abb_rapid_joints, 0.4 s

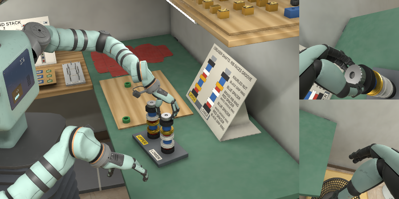R joints 21 52 -15 124 75 -90 78, 440 -221 1057, 0 35 -94, 100 0 0, 81, tips 13 -10 103, 18 89 104, 3 90 105. L joints 51 57 -59 105 61 -74 80, 515 213 983, -1 0 -100, -100 8 1, 33, tips 13 -14 104, 20 -60 106, 5 -59 105. Torso joints 362. Base. Camera 643 -1045 1765, -13 86 -49, 99 12 -6
T_ROB_R: MoveAbsJ [20.7,51.8,-14.8,124.1,75.1,-89.7,77.6], vmax, fine, tool0;
T_ROB_R: g_MoveTo 80.6;
T_ROB_R: Set_thumb [12.6,-10.3,103.3];
T_ROB_R: Set_index [17.8,89.0,104.3];
T_ROB_R: Set_middle [3.4,89.6,105.3];
T_ROB_L: MoveAbsJ [50.8,57.3,-59.4,104.7,60.6,-74.3,80.1], vmax, fine, tool0;
T_ROB_L: g_MoveTo 33.2;
T_ROB_L: Set_thumb [12.9,-13.7,104.3];
T_ROB_L: Set_index [20.4,-59.5,105.6];
T_ROB_L: Set_middle [4.7,-59.3,104.8];
Set_torso [362.1];
Set_base [0.0,0.0,0.0];

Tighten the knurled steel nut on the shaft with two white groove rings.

T_ROB_R: MoveAbsJ [20.7,51.8,-14.8,124.3,75.0,-89.8,77.8], vmax, fine, tool0;
T_ROB_L: MoveAbsJ [53.6,60.6,-61.0,91.7,100.3,-52.0,-3.3], vmax, fine, tool0;
T_ROB_L: g_MoveTo 18.6;
T_ROB_L: Set_thumb [12.9,-25.1,102.6];
T_ROB_L: Set_index [19.1,-50.2,103.7];
T_ROB_L: Set_middle [4.9,-54.4,103.7];
Set_base [-0.1,0.1,0.0];
